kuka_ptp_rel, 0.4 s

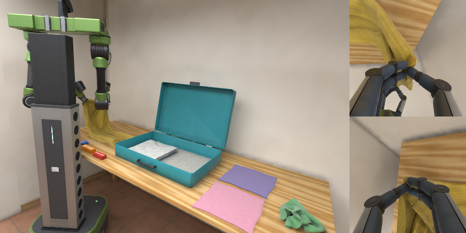R joints -15 -1 116 30 -56 120, 585 -54 311, 57 6 -82, -38 -86 -33, 0, tips 0 -5 141, 12 7 144, -12 8 144. L joints -52 -16 129 -66 -98 -71, 414 63 310, 64 -5 -76, 38 89 26, 0, tips 0 5 140, 12 -8 144, -12 -8 144. Torso joints 772. Base. Camera -1372 -757 636, 97 -1 -23, 0 -100 6

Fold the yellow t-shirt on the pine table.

R: PTP_REL {A1 4.63, A2 -4.91, A3 4.74, A4 4.12, A5 -1.76, A6 -5.31}
L: PTP_REL {A1 -8.41, A2 1.46, A3 -2.18, A4 -3.00, A5 -5.41, A6 5.60}
